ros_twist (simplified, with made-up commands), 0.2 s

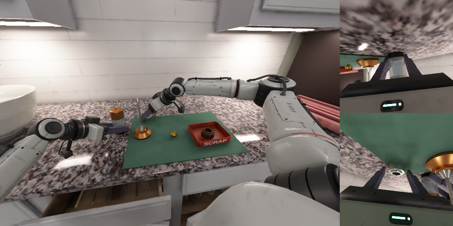R 612 -382 26, 69 17 -71, -24 97 0, 76. L 619 -238 20, 25 -83 -50, 96 29 0, 52. Base. Head -46 29. Camera 133 -65 351, 61 -63 -48, -72 -70 0

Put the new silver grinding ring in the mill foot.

right_twist: {linear: {x: 0.002, y: -0.002, z: 0.000}, angular: {x: 0.00, y: 0.00, z: 0.00}}
right_gripper: {position: 0.046}
left_twist: {linear: {x: 0.000, y: 0.000, z: 0.000}, angular: {x: 0.00, y: 0.00, z: 0.00}}
left_gripper: {position: 0.040}
cmd_vel: {linear: {x: 0.000, y: 0.000}, angular: {z: 0.00}}
head: {pan: 0.00, tilt: 0.00}
